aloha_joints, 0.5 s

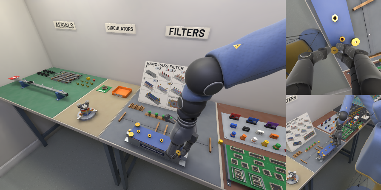R joints 127 18 -115 139 -56 14 -120, 462 -15 87, 0 0 -100, 84 -54 0, 11, tips 0 -17 176, 15 17 178, -15 15 178. Torso joints 594. Camera 139 25 576, 78 27 -57, 32 -95 0
[2.225, 0.322, -2.013, 2.430, -0.975, 0.251, -2.095, 0.07, 0.000, -0.017, 0.176, 0.015, 0.017, 0.178, -0.015, 0.015, 0.178, 0.594]

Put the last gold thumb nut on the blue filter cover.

[2.210, 0.324, -2.001, 2.423, -0.989, 0.250, -1.113, 0.00, 0.000, -0.004, 0.171, 0.015, 0.006, 0.174, -0.015, 0.006, 0.174, 0.594]
